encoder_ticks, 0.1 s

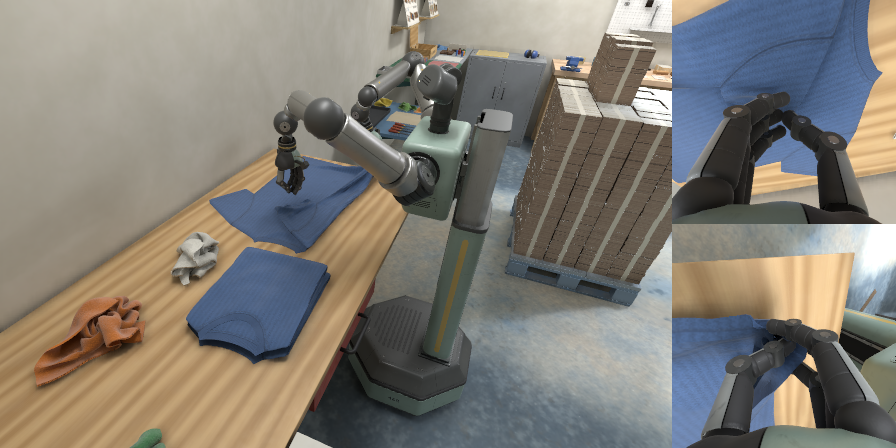R joints 140 43 -129 132 -72 50 -11, 302 -228 933, -44 -1 -90, -90 2 44, 0, tips 0 4 138, 23 -9 140, 0 18 149, -23 -9 140. L joints 140 36 -126 109 -74 37 40, 492 219 986, -2 -1 -100, 42 91 -2, 0, tips 0 6 144, 23 -3 146, 0 -8 148, -23 -3 146. Torso joints 596. Base. Camera -97 1263 1635, 31 -77 -55, -92 -39 3
3637,2540,585,3551,1225,2617,1923,0,0,4,138,23,-9,140,0,18,149,-23,-9,140,3641,2456,612,3283,1202,2469,2502,0,0,6,144,23,-3,146,0,-8,148,-23,-3,146,596,0,0,2048

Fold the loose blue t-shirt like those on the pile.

3637,2540,585,3550,1225,2617,1923,0,0,18,128,23,-9,140,0,-10,138,-23,-9,139,3629,2450,611,3276,1208,2462,2503,0,0,9,144,23,-6,146,0,-8,147,-23,-6,146,596,0,0,2048
